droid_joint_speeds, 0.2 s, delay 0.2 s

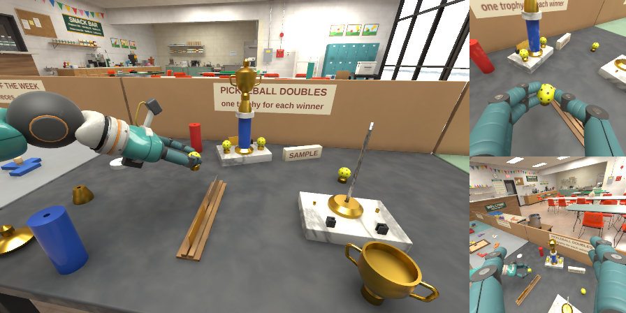R joints 64 69 2 136 73 -71 133, 442 -148 1299, 78 58 -23, 58 -81 -5, 126, tips 0 -75 146, 12 74 147, -12 74 147. L joints 33 52 -30 107 -132 36 -83, 558 168 859, 68 -52 -52, -61 -79 0, 17, tips 0 16 144, 12 -17 146, -12 -17 146. Torso joints 468. Base. Head 9 26. Camera 198 14 1048, 89 14 -44, 16 -99 0

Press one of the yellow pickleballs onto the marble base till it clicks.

[0.00, 0.00, 0.00, 0.00, 0.00, 0.00, 0.00, 0.00, 0.000, 0.000, 0.000, 0.000, 0.000, 0.000, 0.000, 0.000, 0.000, 0.34, -0.28, -0.32, -0.07, 0.10, 0.09, -0.20, 0.98, 0.000, 0.000, 0.000, 0.000, 0.000, 0.000, 0.000, 0.000, 0.000, 0.000, 0.000, 0.000, 0.00, 0.00, 0.00]
